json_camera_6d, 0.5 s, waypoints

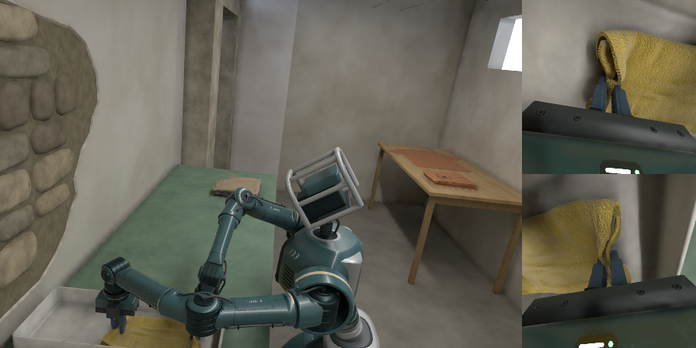R -196 483 1143, -25 94 24, 97 25 4, 8. L -424 461 1140, -10 92 37, 99 10 0, 10. Base. Camera 866, 10 -95 -31
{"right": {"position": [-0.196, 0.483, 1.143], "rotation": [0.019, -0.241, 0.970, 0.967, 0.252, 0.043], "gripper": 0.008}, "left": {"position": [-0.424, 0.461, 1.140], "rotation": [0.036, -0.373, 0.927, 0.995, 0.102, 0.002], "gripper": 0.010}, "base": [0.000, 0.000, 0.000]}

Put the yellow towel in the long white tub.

{"right": {"position": [-0.190, 0.485, 1.143], "rotation": [0.023, -0.242, 0.970, 0.978, 0.204, 0.028], "gripper": 0.023}, "left": {"position": [-0.432, 0.461, 1.139], "rotation": [0.036, -0.368, 0.929, 0.994, 0.109, 0.004], "gripper": 0.020}, "base": [0.000, 0.000, 0.000]}
